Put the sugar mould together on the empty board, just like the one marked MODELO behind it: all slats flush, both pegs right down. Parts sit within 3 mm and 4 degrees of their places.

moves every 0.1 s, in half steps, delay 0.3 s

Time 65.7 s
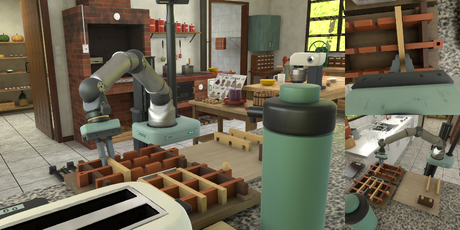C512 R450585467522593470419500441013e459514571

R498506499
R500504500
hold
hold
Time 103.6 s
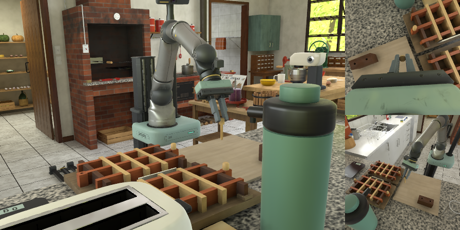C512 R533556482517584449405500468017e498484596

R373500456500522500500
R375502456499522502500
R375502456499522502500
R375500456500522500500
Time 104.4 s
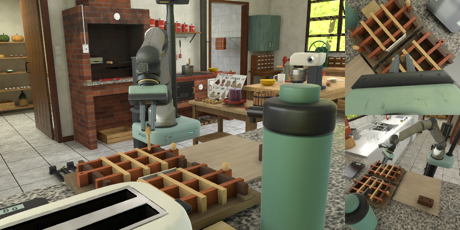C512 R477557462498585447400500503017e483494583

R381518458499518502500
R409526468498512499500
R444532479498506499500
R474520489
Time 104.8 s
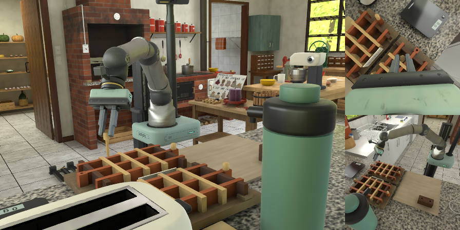C512 R449558453490585448402500517017e472508572

R491512496
R498506499
hold
hold
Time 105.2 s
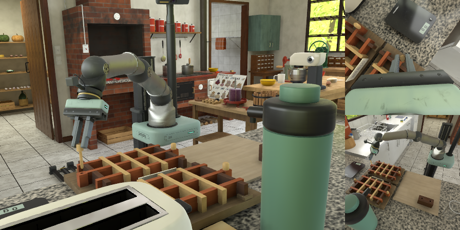C512 R435563448487585448403500523017e464523565

hold
hold
hold
hold
R502502501
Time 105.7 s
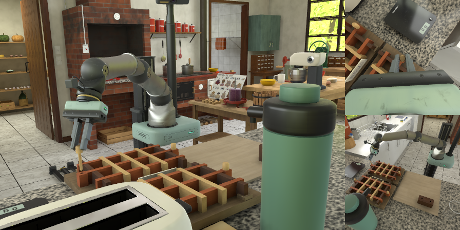C512 R434564447487584448403500523017e464523565

R502506499499498502500
R503508497
R502510499499500502500
R500512500
R500510500
R500512500
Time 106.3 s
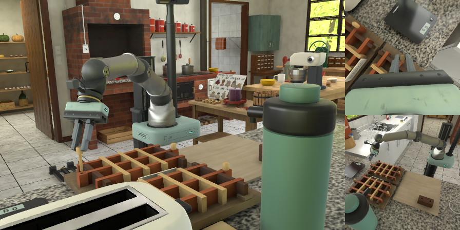C512 R435565447487584448403499523017e465523565

R500510500
R500510500
R500512500
R502510501
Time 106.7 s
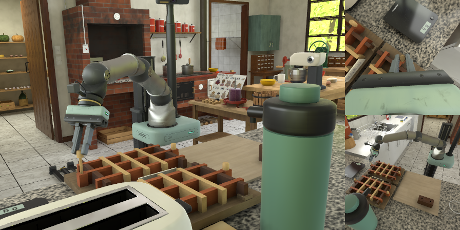C512 R435568447486584448403498523017e465522566

R502510501
R500510500
R500510500
R500510500
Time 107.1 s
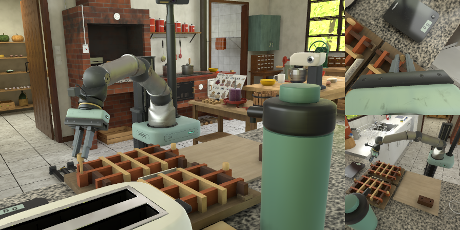C512 R435570447486584448403498523017e465522566

R500510500
R500512500
R500510500
R500510500
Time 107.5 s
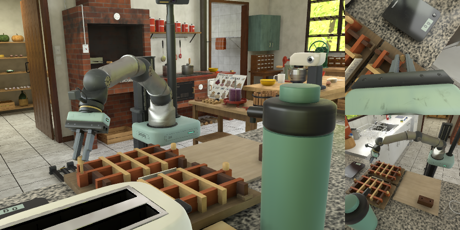C512 R435572447486584448403498523017e465522566

R500510500
R500510500
R500510500
R500512500
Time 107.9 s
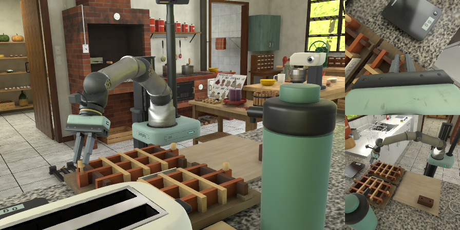C512 R435575447486584448403498523017e465522565

R500510500
R500510500
R500510500
R500508500
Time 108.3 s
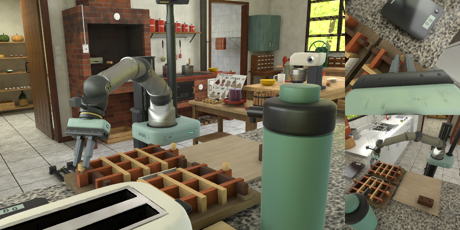C512 R435577447486584448403498523017e465522565

hold
hold
hold
R500500500500500500519
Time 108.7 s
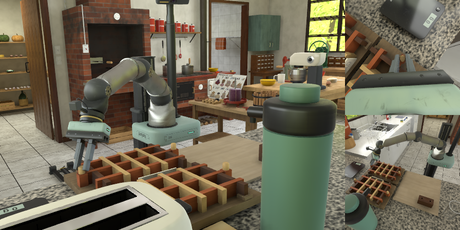C512 R435579447486584448403498523017e465522565

hold
hold
hold
R500482500500500500524
R500448500
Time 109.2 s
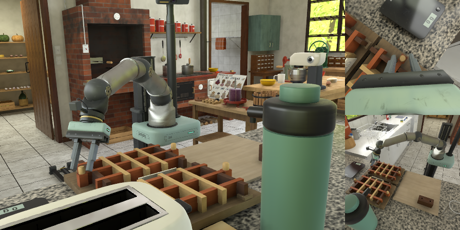C512 R435579447486584448403498523036e465522565

R504420516
R510408540
R517414569
R521434592
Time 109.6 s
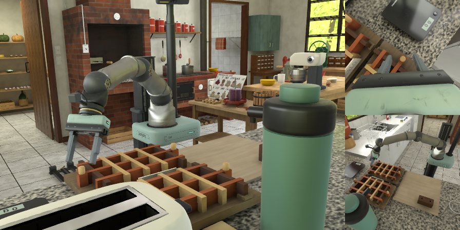C512 R435572447486584447403498523060e465522566

R521454591
R516470571
R510486540
R504496516
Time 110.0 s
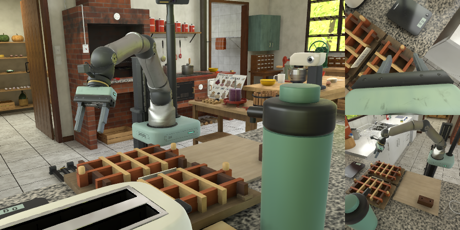C512 R439555464486584447403499523060e470499579

hold
hold
hold
hold
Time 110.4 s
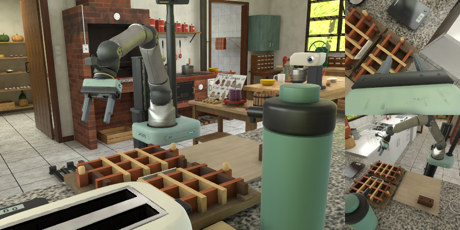C512 R441552471486584447403498523060e472489589

hold
hold
hold
hold
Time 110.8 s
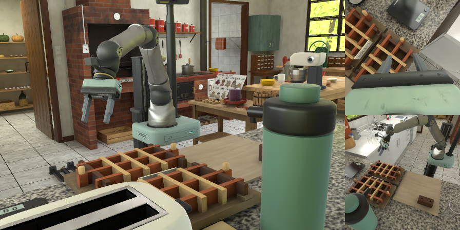C512 R441552471486584448403498523060e472489589

hold
hold
hold
hold
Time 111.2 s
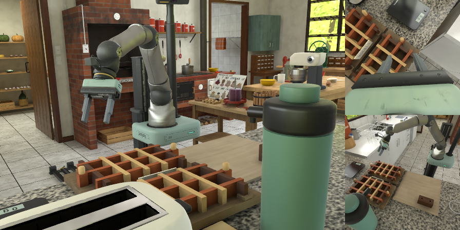C512 R441552471486584448403499523060e472489589

done
